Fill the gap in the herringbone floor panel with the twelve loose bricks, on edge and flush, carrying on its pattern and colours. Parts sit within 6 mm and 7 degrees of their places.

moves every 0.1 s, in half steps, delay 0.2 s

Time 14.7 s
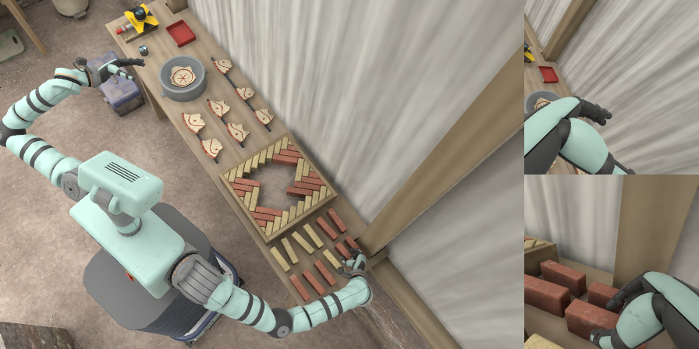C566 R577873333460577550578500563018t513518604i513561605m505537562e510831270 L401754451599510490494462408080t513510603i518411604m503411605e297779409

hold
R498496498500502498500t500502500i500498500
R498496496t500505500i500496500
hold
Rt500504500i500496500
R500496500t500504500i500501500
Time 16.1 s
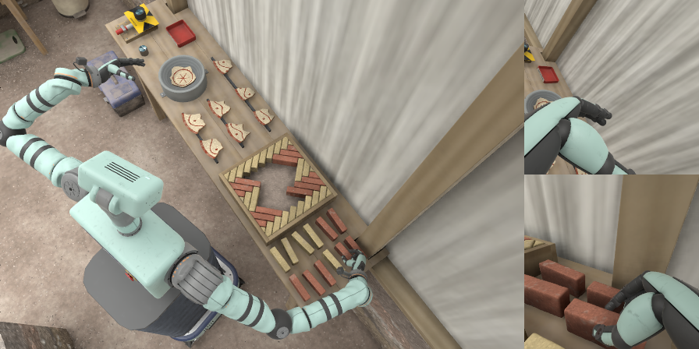C566 R578871333461577550578500562011t513524604i513557605m506537559e510831269 L401754451599510490494462408080t513510603i518411604m503411605e297779409

R481406513500490500500
R459426535502482500500
R437456557502476500500m500500498
R427478567500474500500
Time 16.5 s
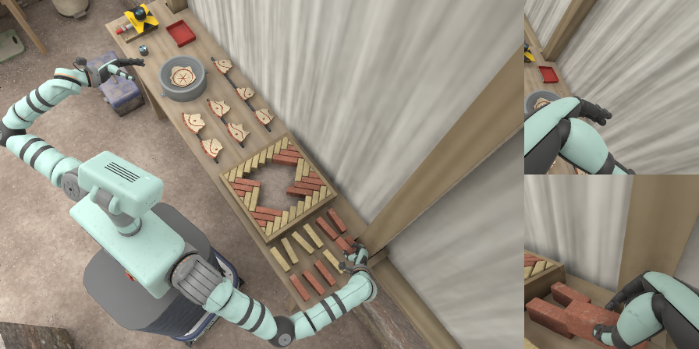C566 R573854337458577547574499568011t513524604i513557605m506537556e512825264 L401754451599510490494462408080t513510603i518411604m503411605e297779409

R422490568500472500500
R422496570502472502500m500500498
R422496570502472502500
R422496570502472500500
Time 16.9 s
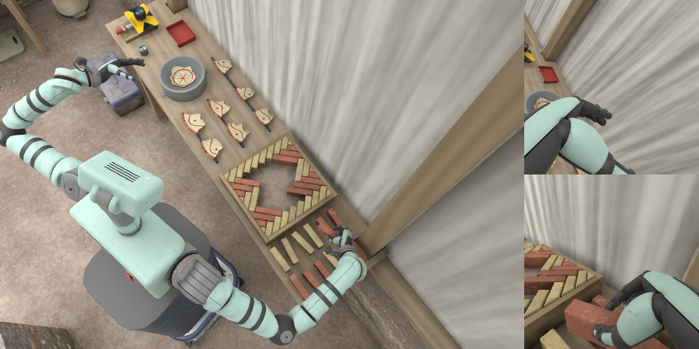C566 R557852352449577537559500581011t513524604i513557605m506537554e513826267 L401754452599510490494462408080t513510603i518411604m503411605e297779409

R420496570500472500500e505520542
R420496570500472500500
R422496572502472500500
R422496570502474500500
